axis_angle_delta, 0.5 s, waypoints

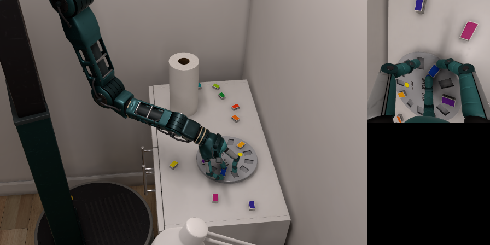R 441 -366 39, 36 -27 -89, -72 52 -45, 40, tips 0 -30 153, 24 14 151, -24 14 151. Base. Camera -79 -1288 1255, 27 67 -69, 93 -37 0

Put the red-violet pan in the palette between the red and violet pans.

position: 0.0 0.0 1.7; rotation: -0.65 0.27 0.71 0.7; gripper: 3.9; thumb: 0.0 0.3 0.0; index: -0.1 0.0 0.2; middle: 0.0 0.0 0.2
base: 0.0 0.0 0.0
